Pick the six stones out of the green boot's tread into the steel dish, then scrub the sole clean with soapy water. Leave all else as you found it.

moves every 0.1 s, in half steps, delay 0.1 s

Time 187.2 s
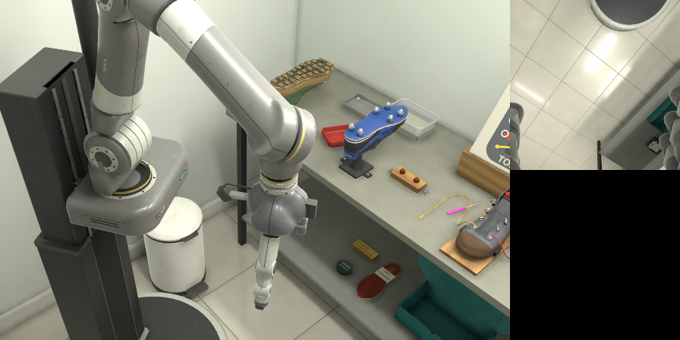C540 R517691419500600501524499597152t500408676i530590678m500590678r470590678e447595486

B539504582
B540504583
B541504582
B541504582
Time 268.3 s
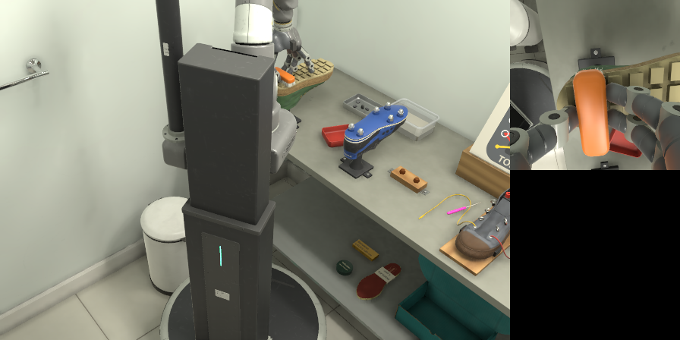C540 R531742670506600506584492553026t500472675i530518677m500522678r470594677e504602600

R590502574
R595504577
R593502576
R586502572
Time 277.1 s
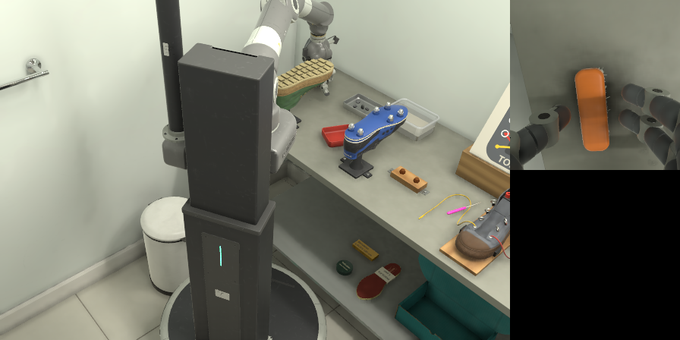C540 R565784739503599510550507414053t500461676i530537678m500537678r470622659e522675651

R524472506497498501500
R542472498496498503500
R554466484495498502500
R555452466495498502500
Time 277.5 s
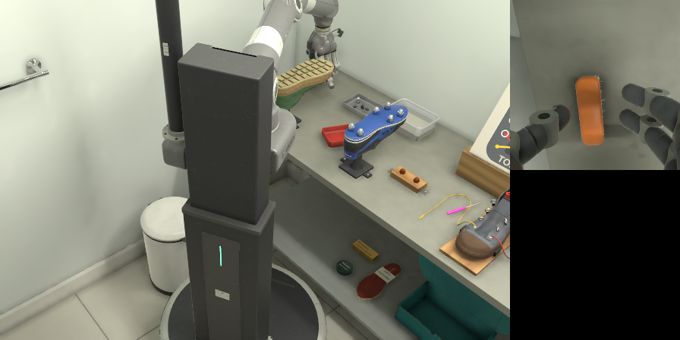C540 R571777739503600508551506414053t500461676i530537678m500537678r470622659e525675650

R553440454495498502500
R549430443494500503500
R546428436494502503500
R538436443495504502500
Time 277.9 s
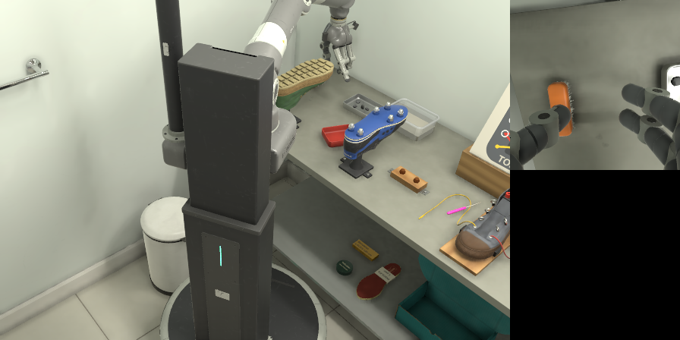C540 R584763727501600504552503414053t500461676i530537678m500537678r470622659e531661646

R528448454493504501500
R520462468
R513474480
R506486489497500501500
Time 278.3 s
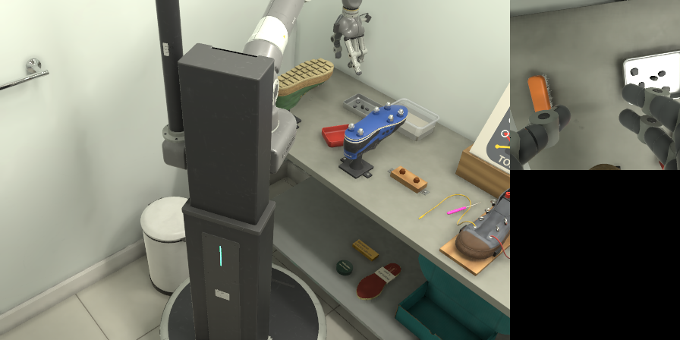C540 R590753719500600501550501413054t500461676i530537678m500537678r470622659e532655643

hold
hold
hold
hold
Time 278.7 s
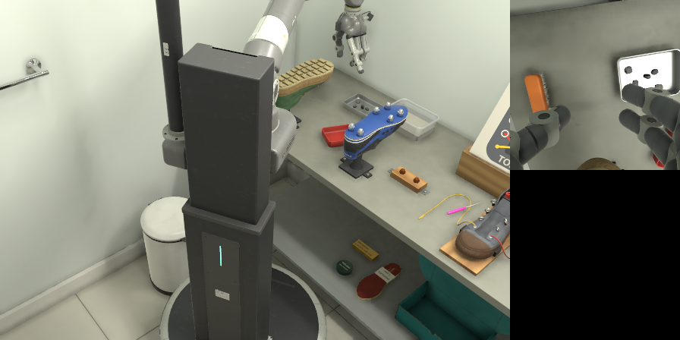C540 R590751718500600500550500413054t500461676i530537678m500537678r470622659e532654642

hold
R500500500
hold
hold
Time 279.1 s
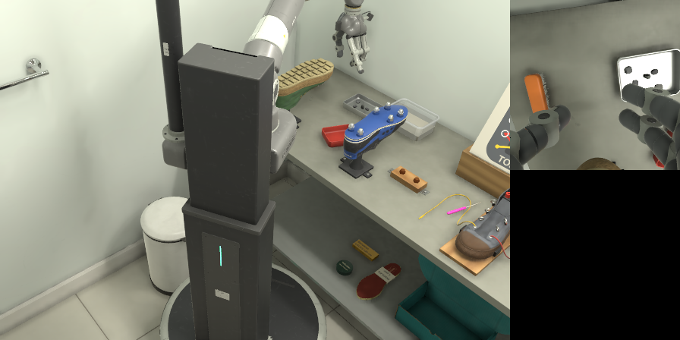C540 R590751718500600500550500413054t500461676i530537678m500537678r470622659e532654642

hold
hold
hold
hold
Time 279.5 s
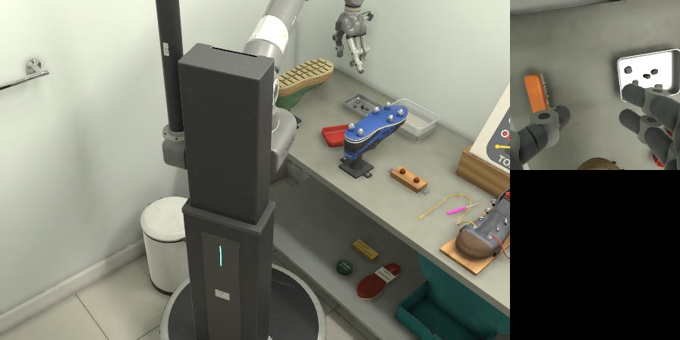C540 R590751717500600500550500413054t500461676i530537678m500537678r470622659e532654642

hold
hold
hold
hold
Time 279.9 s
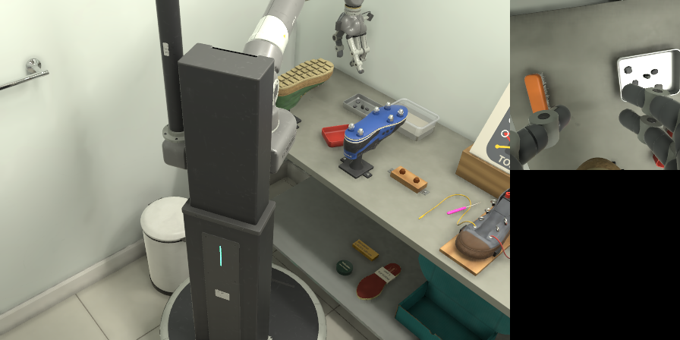C540 R590751717500600500550500413054t500461676i530537678m500537678r470622659e532654642

done
